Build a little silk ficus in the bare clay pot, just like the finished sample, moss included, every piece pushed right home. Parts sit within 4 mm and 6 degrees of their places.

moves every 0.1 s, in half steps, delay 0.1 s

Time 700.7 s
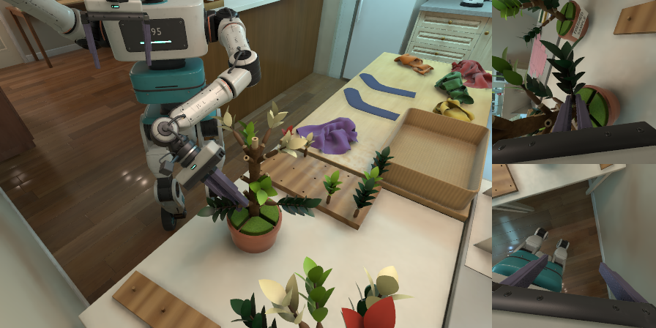C540 R410571449483598507412488455128e347514443 L497633364569565468430571492019e499573440

hold
hold
hold
L499500498
hold
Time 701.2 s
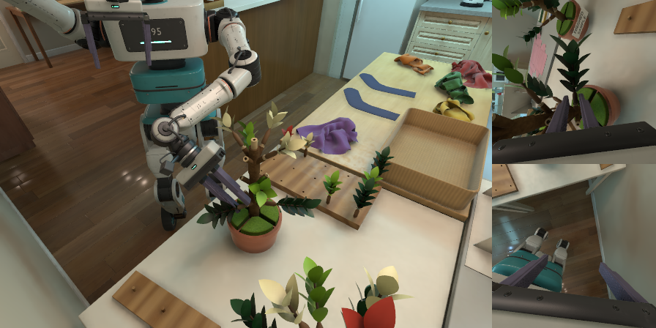C540 R410571449483598507412488455128e347514443 L497633364569565468430571492025e499573440

hold
L494494505
L483486511501498502500
L474486522492502506500
L468496537480510510500
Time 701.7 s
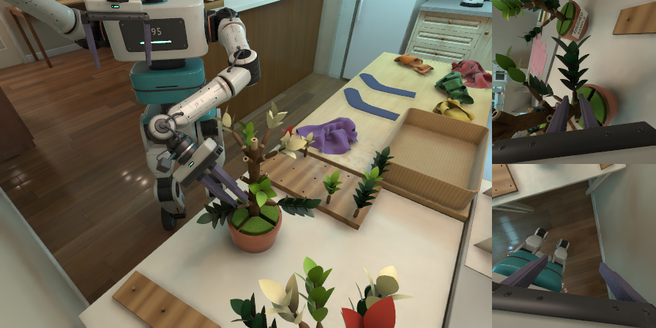C540 R409571449483598507412488455128e347514443 L493631366568565467429569491025e500572440

L478506553471516515500
L492512565466516519500
L504514573465514520507
L518518585465512520500e595516560
L535520597465508517500e594518572
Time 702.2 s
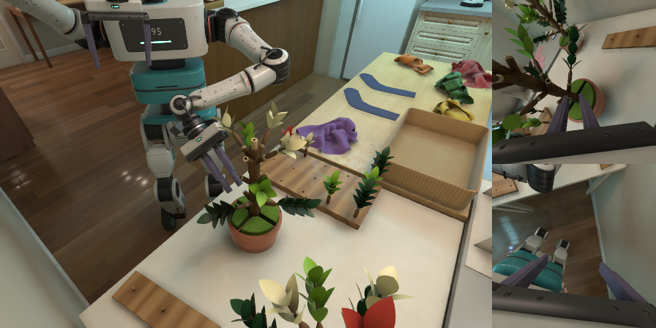C540 R410571449483598507412488455128e347514443 L492633384551560438417552482025e526575452

L557532593469500519500e587524582
L576546575473490521500e580522587
L593554552479484522500
L606556532483480524500
L613554518484476522500
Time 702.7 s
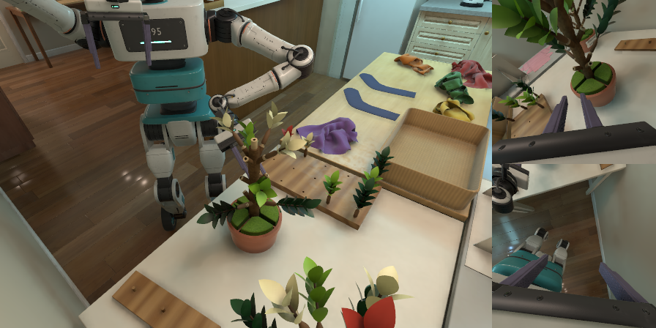C540 R410571449483598507412488455128e347514443 L514645402546553429411529464032e547580476

L617550513486476521500e538490569
L617546510486478518500
L617544510489478516500
L609538509491480515500
L595526502493484513500
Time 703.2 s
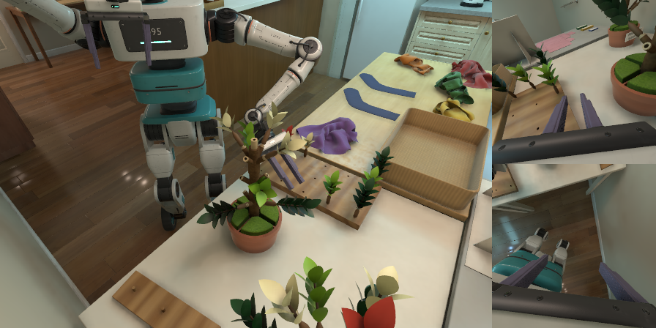C540 R410571449483598507412488455128e347514443 L545657405552553433418508444032e555579492

L574516498493486511500
L555508495495490509500e505490509
L535504496496494505500
L520500497
L509502498498498501500
